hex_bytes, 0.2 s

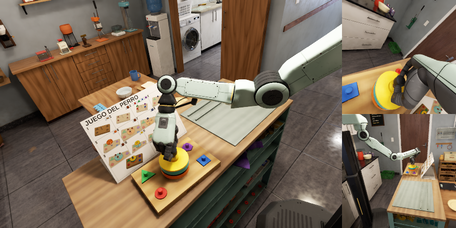R -72 562 500, 0 100 0, -29 0 -96, 14, tips 23 33 128, 23 79 130, 8 54 76, -13 52 68. Base. Camera 1590, -8 59 80, 99 13 0

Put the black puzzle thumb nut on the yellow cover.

7F07E7828800800800FFF800800800800800800800800800800800800800800800
